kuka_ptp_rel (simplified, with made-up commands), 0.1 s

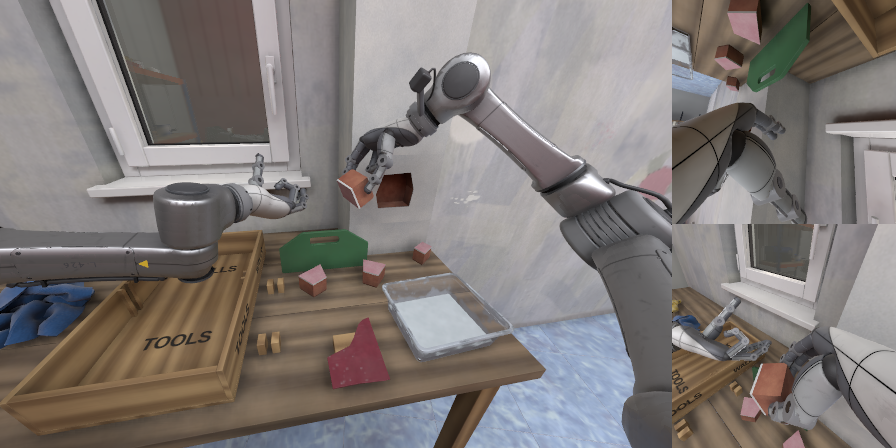R joints 80 63 -35 88 -77 80 -146, 592 -132 1102, -18 45 -87, 92 40 2, 41, tips 14 21 134, 26 78 136, 7 79 135, -11 46 60. L joints 90 63 -81 128 9 -45 -46, 667 36 1094, 91 -21 36, -12 70 71, 104, tips 9 10 133, 26 -112 135, 6 -113 135, -11 -43 72. Torso joints 507. Base. Camera 146 -14 1235, 88 -14 -45, -15 -99 0

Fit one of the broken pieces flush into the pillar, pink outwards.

R: GRIP(26.6)
L: PTP_REL {A1 0.61, A2 -0.10, A3 -2.36, A4 0.49, A5 -4.21, A6 3.21, A7 -6.25}
